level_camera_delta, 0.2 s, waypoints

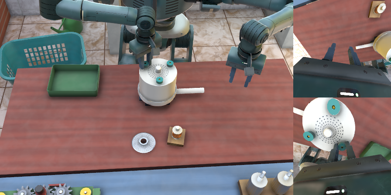R 4 878 865, 0 100 0, -81 0 -59, 23. L 322 826 737, 1 100 0, -92 1 39, 40. Base. Camera 1053, 1 78 62, 100 -1 0

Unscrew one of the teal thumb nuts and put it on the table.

R501501501501512500494 L500500500
